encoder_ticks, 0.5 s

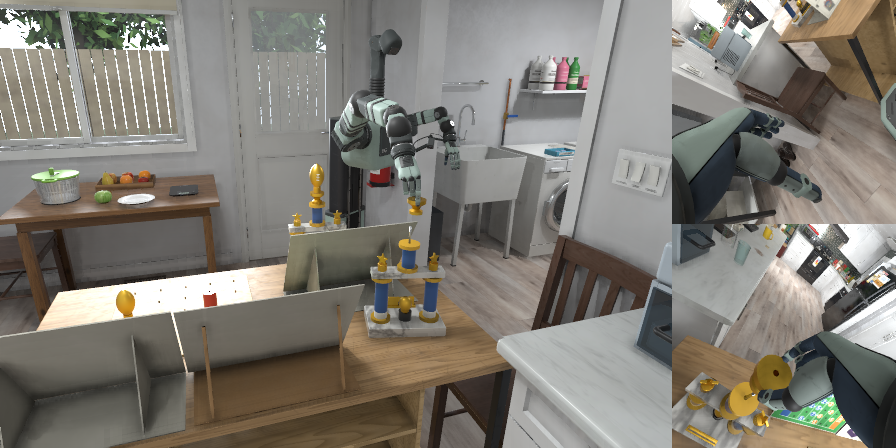R joints 133 33 -5 49 23 -34 -2, 613 -578 1175, 14 11 -98, 64 -77 1, 27, tips 13 11 105, 13 63 105, 5 38 53, -8 36 47. L joints 98 132 100 136 72 -27 -117, 218 401 1048, 0 1 -100, -77 64 0, 81, tips 13 10 103, 18 -89 104, 3 -90 105, -11 -90 102. Torso joints 811. Base. Camera 1176 -1547 1507, -62 71 -34, 75 66 1
3558,2427,1990,2611,2304,1663,2025,27,13,11,105,13,63,105,5,38,53,-8,36,47,3164,3552,3186,3593,2871,1736,713,81,13,10,103,18,-89,104,3,-90,105,-11,-90,102,811,0,0,2048

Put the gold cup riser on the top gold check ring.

3540,2443,1998,2632,2295,1702,2033,12,14,27,102,14,49,102,5,38,53,-8,36,47,3164,3553,3186,3593,2871,1736,712,81,13,10,103,18,-89,104,3,-89,105,-11,-90,102,811,0,0,2048
